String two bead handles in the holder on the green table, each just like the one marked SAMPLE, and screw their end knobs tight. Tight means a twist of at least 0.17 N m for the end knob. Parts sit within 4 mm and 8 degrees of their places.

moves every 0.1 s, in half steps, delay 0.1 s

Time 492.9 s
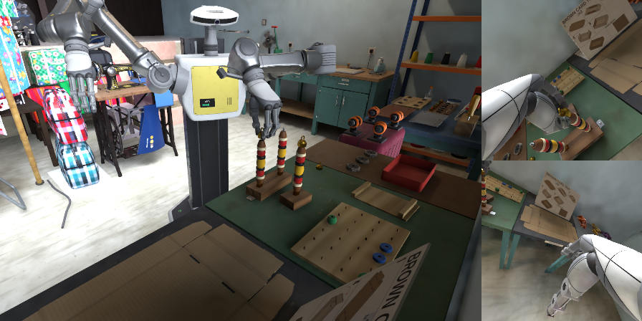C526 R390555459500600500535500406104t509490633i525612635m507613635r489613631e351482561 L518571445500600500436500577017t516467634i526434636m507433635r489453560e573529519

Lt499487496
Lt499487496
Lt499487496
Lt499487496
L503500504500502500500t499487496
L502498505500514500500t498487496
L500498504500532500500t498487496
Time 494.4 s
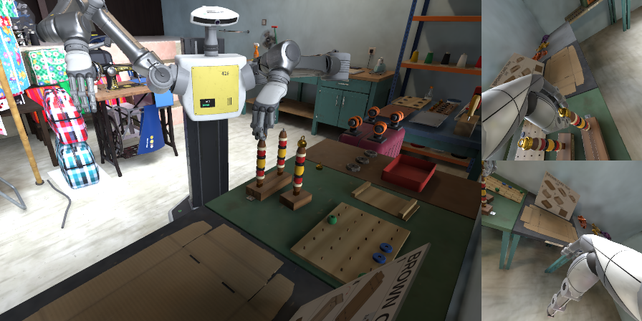C526 R390555459500600500535500406104t509490633i525612635m507613635r489613631e351483561 L518572445501600501544499590017t516466635i525434636m507433635r489453560e590536530

L502500501501616503500t498487496m500505498
L501500503501618503500t498487496
L498498504502618501500t498487497
L498498504502612501500t498487497
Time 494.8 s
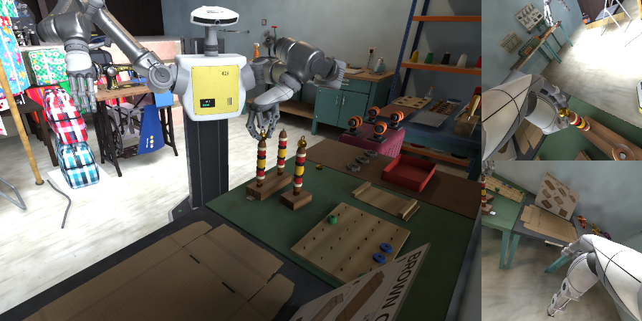C526 R390555459500600500535500406104t509490633i525612635m507613635r489613631e351483561 L519572445501600500598499519017t516466634i526434635m506433635r489453560e582542522

L498498504502576501500t498487496
Lt498487496
Lt498487496
L502498505501502498500t498487496
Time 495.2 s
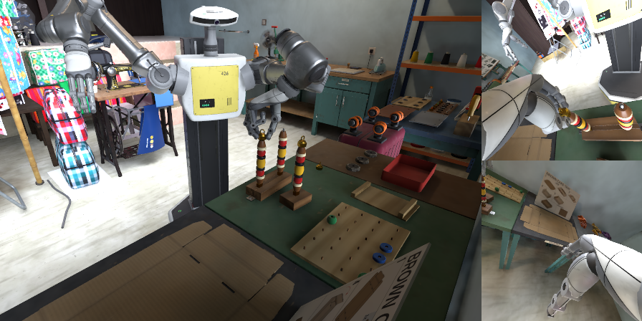C526 R389555459500600500535500406104t509490633i525612635m507613635r489613631e351483561 L518572445499600500594501466017t516466635i526434635m506433635r489453560e566541513

Lt498487496
Lt498487496
L501500503500498500500t498490497i499506498m500503499
L501500503500488500500t499496499i499502499m500501499e509496504
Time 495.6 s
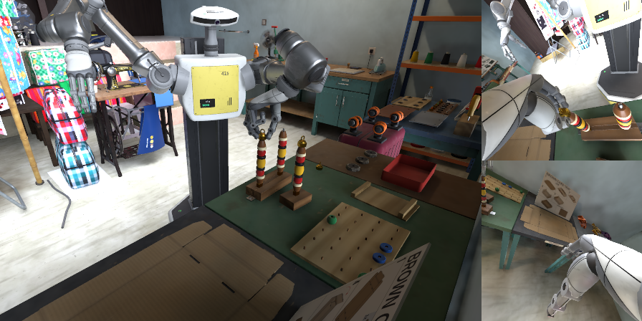C526 R390555459500600500535500406104t509490633i525612635m507613635r489613631e351483561 L518572445500600500594500465017t516466634i526434635m506433635r489453560e565541512

L503498504500474500500t500501500i500499500m500499500
L503498504500446500500
L503500504497416501500t500501500i500499500m500499500
L503500504497398501500i500499500m500499500e590500557
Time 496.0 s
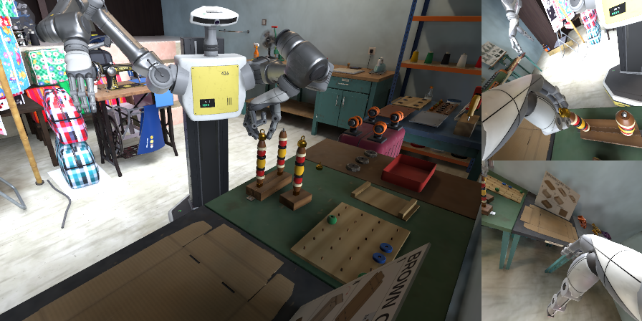C526 R390555459500600500535500406104t509490633i525612635m507613635r489613631e351483561 L518572445501600501599499484020t515468635i526433635m506432635r489453560e572541516

L502498505499396502500t500502500i500497500m500497500
L500498504498394504500t499504500i500496500m500495500r500501503
L498500504496394503500m500496500r500501505
L498500504497396501500t500502499m500498500r500501506
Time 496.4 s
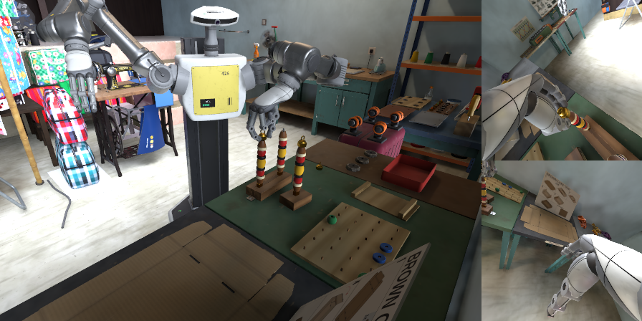C526 R390555459500600500535500406104t509490633i525612635m507613635r489613631e351483561 L518572445501600501589498546023t515469635i526430635m506430635r489453560e588539527

L498498504497396501500r500501506
L499498502497396501500t500499500r500501505
L499498502497394501500r500502504e468474478
L499500502498394499500
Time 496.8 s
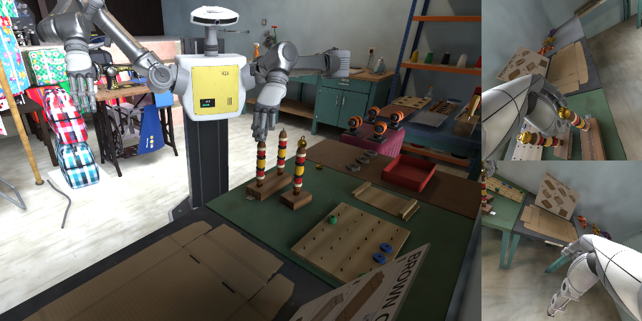C526 R390555459500600500535500406104t509490633i525612635m507613635r489613631e351483561 L518573445500600501525499597028t515472634i526428635m506427635r489455569e590533530

L499498502497394496500
L502498501499394497500r500500501
L501498503499398497500e417478451
L501496503499432497500
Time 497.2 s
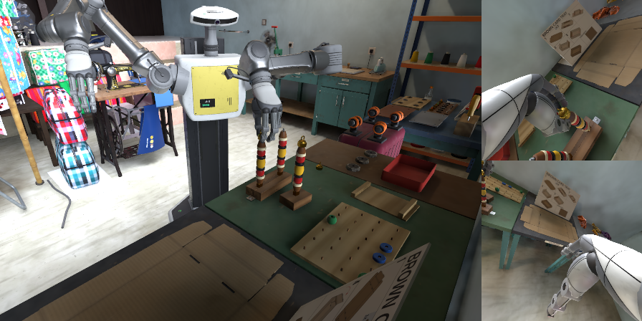C526 R390555459500600500535500406104t509490633i525612635m507613635r489613631e351483561 L518573445499600500452499588028t515471634i526428635m506427635r489456571e578528522

L501496503500472496500
hold
hold
Lt500498500i500501500m500501500
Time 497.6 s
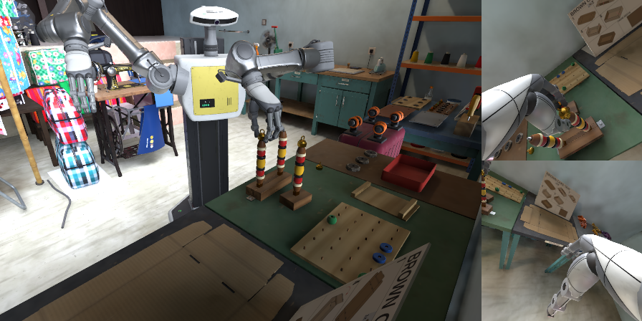C526 R390555459500600500535500406104t509490633i525612635m507613635r489613631e351483561 L518573445500600500428500569028t515471634i526428635m506427635r489456571e571526518

Lt501494500i500504500m500504500
Lm500505500
Lt501495500i500504500
Lt500499500i499500500m500505500
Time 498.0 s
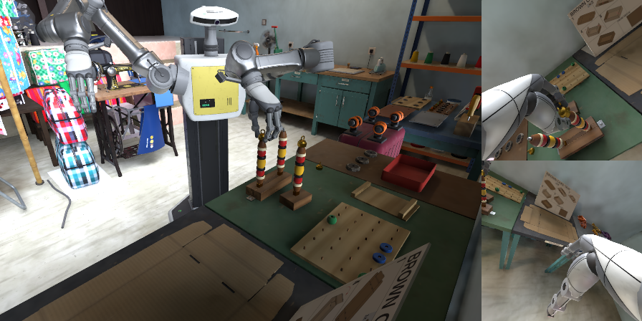C526 R390555459500600500535500406104t509490633i525612635m507613635r489613631e351483561 L518573445500600500428500570021t516467635i526431635m506430635r489456571e571526518

Lm500505500
Lt500498499i499501500m501500500
Lt501492498i500504499m500501499r500500499
Lt501488497i500505499m500502498r500500497
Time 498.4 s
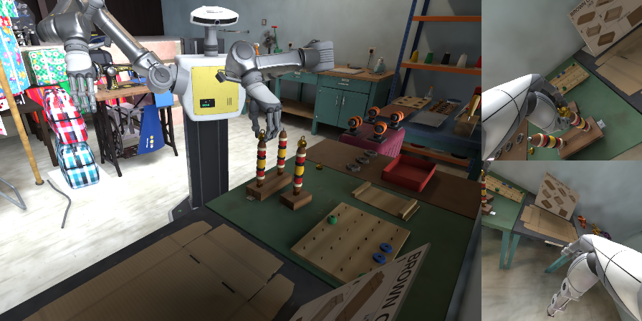C526 R390555459500600500535500406104t509490633i525612635m507613635r489613631e351483561 L518573445500600500428500570019t516467635i525431636m507433636r489456571e571526518

Lt501489497
Lt501491498r500500497
L501498503500514500500t501491498i499505499m500504499r500500497
L501498503500532500500t501492498r500500497
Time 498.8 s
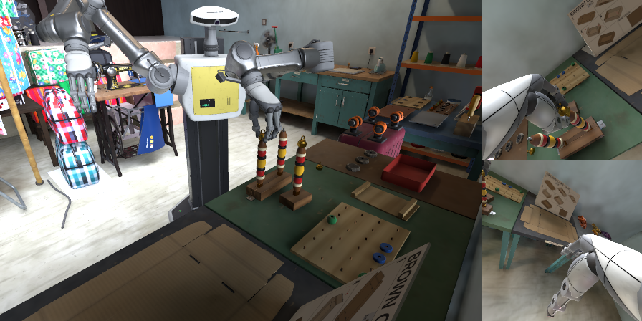C526 R390555459500600500535500406104t509490633i525612635m507613635r489613631e351483561 L518573445500600500428500570017t516465634i526431636m507432635r489456568e571526518

L501498503500560500500t501491497i499506498r500500497
L503498504499584502500t501490497m500504498r500499497
L503498504499598502500t501489497r500499497e571522546
L503498504499600502500t501487497i499507499m500505498r500499497
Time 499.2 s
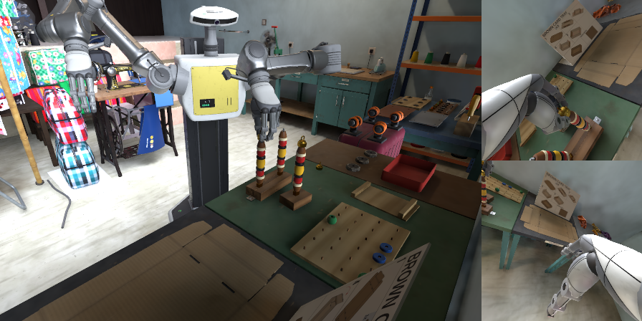C526 R390555459500600500535500406104t509490633i525612635m507613635r489613631e351483561 L518573445501600500468500595017t516465634i526431635m507433635r489456564e579529523

L501496503499602502500t501487496i499507498r500499497
L501498503499602502500t501488496
L504498502500602504500t501488496r500499499
L504496502500602504500
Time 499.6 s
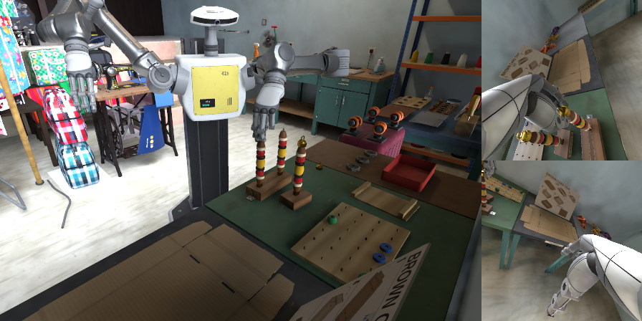C526 R390555459500600500535500406104t509490633i525612635m507613635r489613631e351483561 L518573445502600500539499592017t516465634i526432635m507433635r489454561e590533530

L504496502501600503500
L501496503499600502500
L498496504501602503500
L498496504501602503500
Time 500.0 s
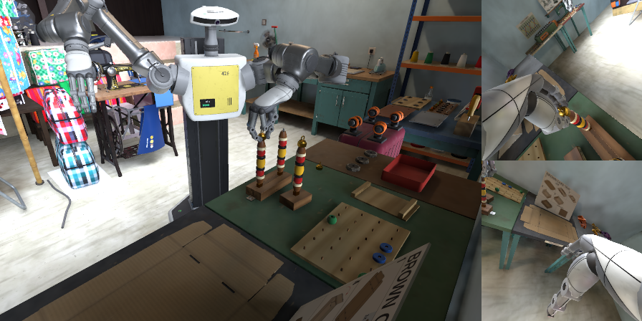C526 R390555459500600500535500406104t509490633i525612635m507613635r489613631e351483561 L518573445501600499590500544017t516465634i526432635m507433635r489454561e588538528

L498496504502602501500
L500496504502598501500
L497496505502566501500
L497496505503528499500
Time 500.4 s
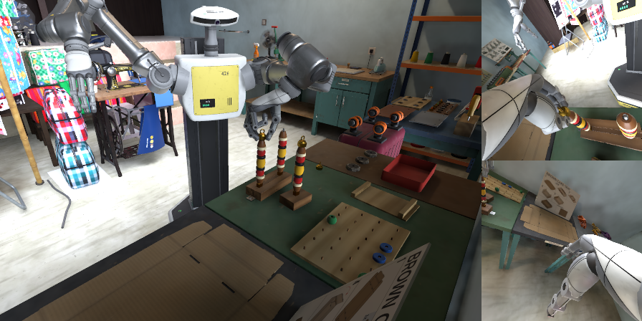C526 R390555459500600500535500406104t509490633i525612635m507613635r489613631e351483561 L518573445499600499597501477017t516465634i526432635m507433635r489454561e573542516

L502496505501506498500
hold
Lt501490498i499505499m500504499e496490500
L501496503500490500500t500496499i500502499m500501499
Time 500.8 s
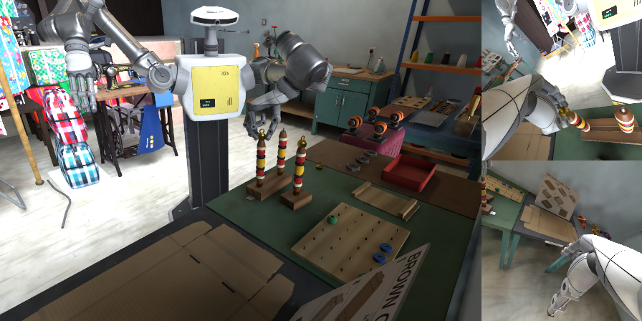C526 R390555459500600500535500406104t509490633i525612635m507613635r489613631e351483561 L518573445499600500596501471017t516465634i526432635m507433635r489454561e569541514

L501496503500474500500t500501500i500499500m500499500
L501496503500446500500
L503496504500418500500t500501500i500499500m500499500
L505498504500402500500i500499500m500499500
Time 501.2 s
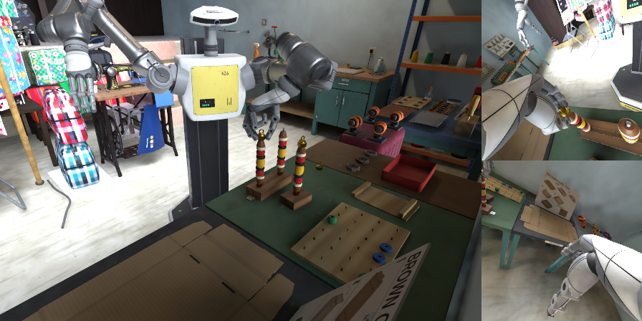C526 R390555459500600500535500406104t509490633i525612635m507613635r489613631e351483561 L518573444500600500600500498020t516467634i526430635m507432635r489454561e574540517

L502498505499398502500t500502500i500497500m500497500e571478556
L500498504497398501500t500503500i500497500m500497500
L498498504497398501500
L498498504496400503500t500502500i499500500r500501504
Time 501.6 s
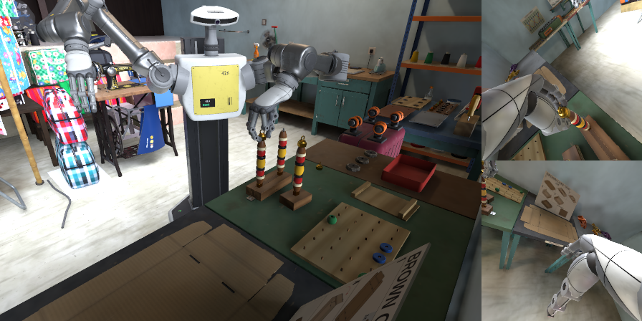C526 R390555459500600500535500406104t509490633i525612635m507613635r489613631e351483561 L518573445501600501577498564025t515469634i526427635m507429635r489454561e588536528

L501500503496398503500t500502500m500499500r500501506
L501500503497398501500r500501506
L499498502498398499500r500501506
L499498502498398499500r500501505
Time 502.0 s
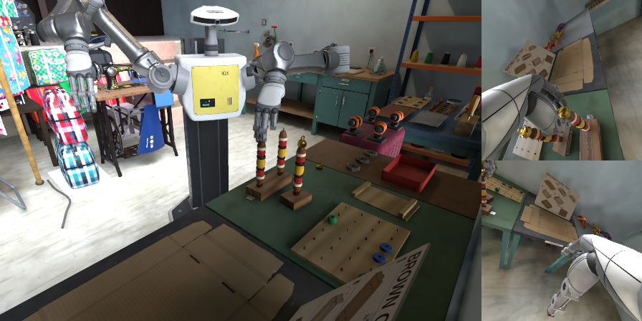C526 R390555459500600500535500406104t509490633i525612635m507613635r489613631e351483561 L518573445499600501515500599028t515471634i525428635m507427635r489455567e589530531

L501498503499398497500e436472458
L501498503499398497500
L501496503499402497500
L501496503499434497500
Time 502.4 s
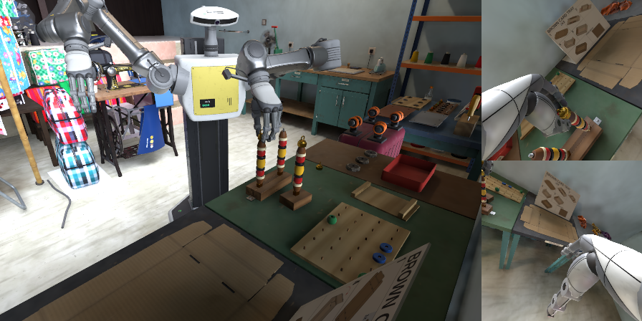C526 R390555459500600500535500406104t509490633i525612635m507613635r489613631e351483561 L518573445499600500446499584028t515471634i525428635m507427635r489456571e578525523

L501498503500472496500
hold
hold
Lt500498500i500501500m500501500
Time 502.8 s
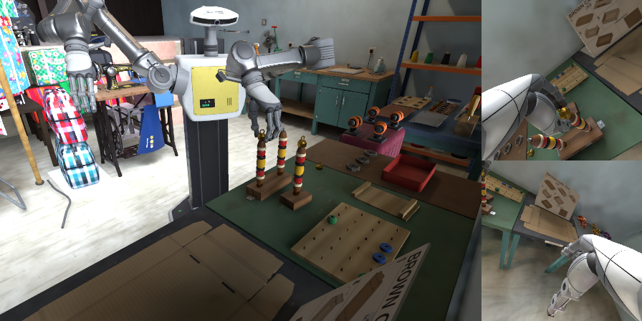C526 R390555459500600500535500406104t509490633i525612635m507613635r489613631e351483561 L518573445500600500430500571028t515471634i525428635m507427635r489456571e571524519

Lt501494500i500505500m500505500
hold
Lt501495500i500505500m500505500
Lt500500499i501500500m500505500
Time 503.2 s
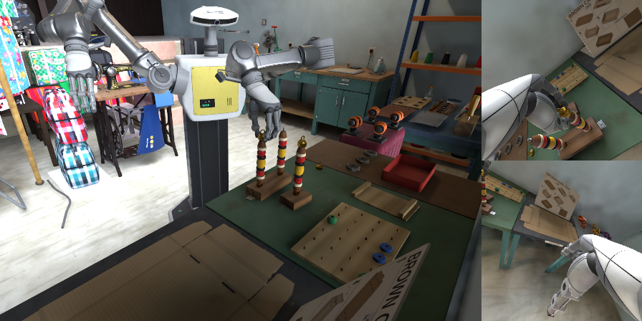C526 R390555459500600500535500406104t509490633i525612635m507613635r489613631e351483561 L518573445501600500430501571020t516467635i525431636m507432635r489456571e571524519

Lm500505500
Lt501494498i500503499m500501499
Lt501488498i499505499m499502498r500500497
L501498503500502500500t501491499i499503500m499500499
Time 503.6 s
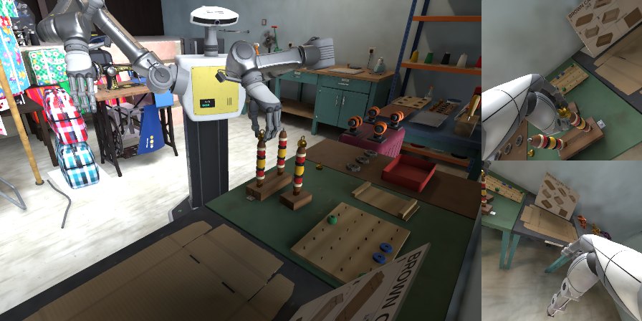C526 R390555459500600500535500406104t509490633i525612635m507613635r489613631e351483561 L518573445501600500430501571019t516468634i526432635m507433636r489456571e571524519

L501498503500514500500t501493499i499504499m500502499r500500497
L501498503501530503500t500493498i499506498m500503498r500500497e524500514
L503498504501558503500t500492498m500504498r500500497
L503498504500584500500t500491497r500500497
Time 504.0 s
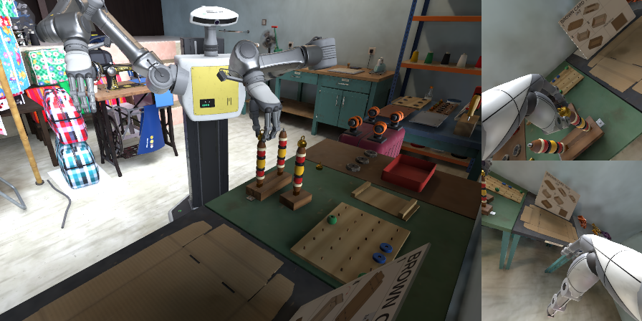C526 R390555459500600500535500406104t509490633i525612635m507613635r489613631e351483561 L518573445500600500441500581017t516466634i526432635m507433635r489456567e573524520

L503498504500598500500t501489497r500499497
L501498503499602502500t501488497i499507498m500504499r500499497e562528541
L501498503499604502500t501488497r500499497
L501498503499602502500t500488497r500499497
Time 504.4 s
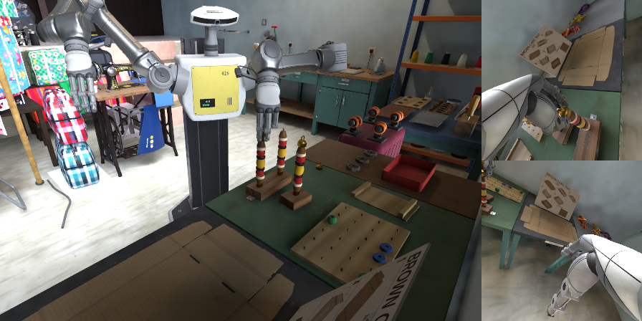C526 R390555459500600500535500406104t509490633i525612635m507613635r489613631e351483561 L518573445501600501506499600017t516466634i526432635m507434635r489455563e586528528

L502498501500602504500t500488497
L502498501500602504500t500488497r500499499
L502498501501602503500t500489497
L501498503501602503500t500488496
